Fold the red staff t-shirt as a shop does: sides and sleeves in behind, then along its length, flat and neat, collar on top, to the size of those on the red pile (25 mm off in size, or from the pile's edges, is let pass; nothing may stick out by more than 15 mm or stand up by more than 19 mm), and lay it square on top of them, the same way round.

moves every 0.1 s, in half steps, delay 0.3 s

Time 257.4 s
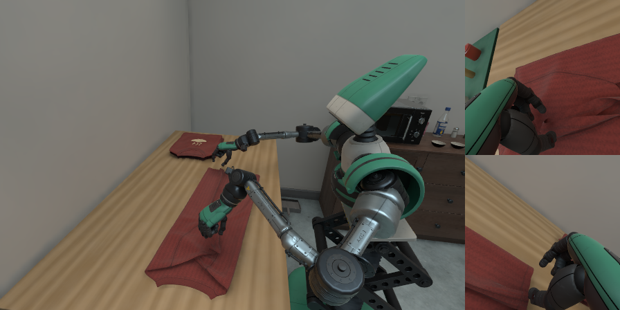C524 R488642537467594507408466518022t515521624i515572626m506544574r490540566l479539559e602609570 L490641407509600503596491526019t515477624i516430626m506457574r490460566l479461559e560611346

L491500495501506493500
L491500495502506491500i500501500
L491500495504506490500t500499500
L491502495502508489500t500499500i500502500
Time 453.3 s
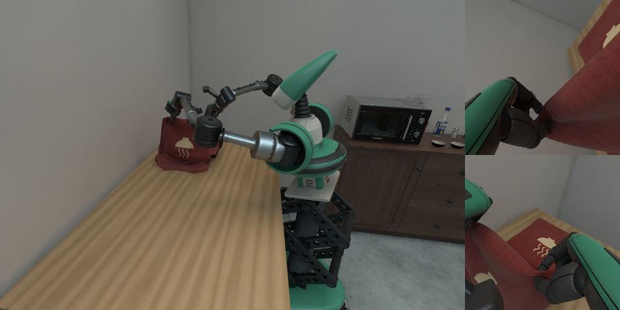C524 R467598564455589495480496598000t513539623i516557624m507545563r490543556l478542551e557553599 L421598569446583515505521402000t517461623i516442624m507455562r490457556l478458551e481573463

B525441500
B525441499
B524445499
B520451499
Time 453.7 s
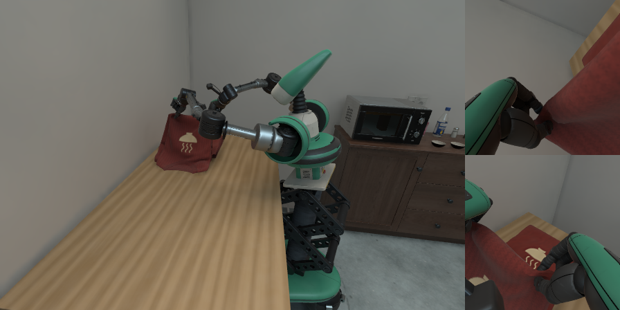C524 R469598587455589494480496598000t513539623i516557624m507545563r490543556l478542551e559553619 L424598593446583515505521402000t517461623i516442624m507455562r490457556l478458551e483574483

B517461500
B511474500
B506488500
hold
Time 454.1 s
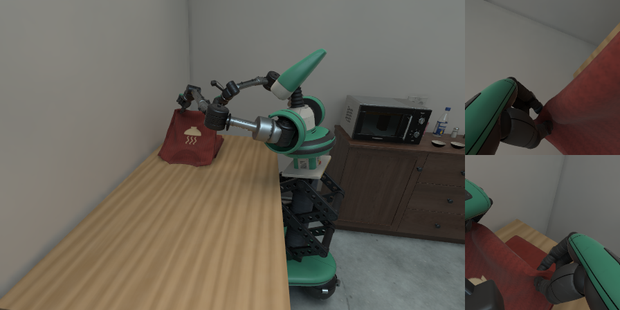C524 R472598612455589494480497598000t513539623i516557624m507545563r490543556l478542551e562553643 L427599617446583515505520402000t517461623i516442624m507455562r490457556l478458551e486573507

hold
hold
hold
hold
